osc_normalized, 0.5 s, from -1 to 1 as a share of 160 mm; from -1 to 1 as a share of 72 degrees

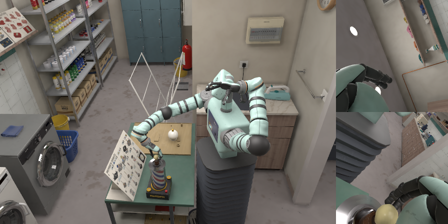R 439 33 1179, 0 1 -100, -80 59 1, 34, tips 12 16 105, 20 62 105, 6 63 105. L 156 259 1711, 81 55 -21, -58 69 -44, 81, tips 13 10 103, 18 -89 104, 3 -90 105. Base. Camera 511 1226 2340, -11 -81 -57, -98 17 -6

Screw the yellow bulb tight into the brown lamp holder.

[-0.001, -0.005, 0.002, -0.002, 0.001, 0.020, 0.28, 0.001, 0.025, 0.000, 0.000, -0.019, 0.000, 0.000, -0.019, 0.000, -0.003, -0.004, 0.001, 0.000, 0.000, 0.000, -1.00, 0.000, 0.000, 0.000, 0.000, 0.000, 0.000, 0.000, 0.000, 0.000, 0.000, 0.000, 0.000]
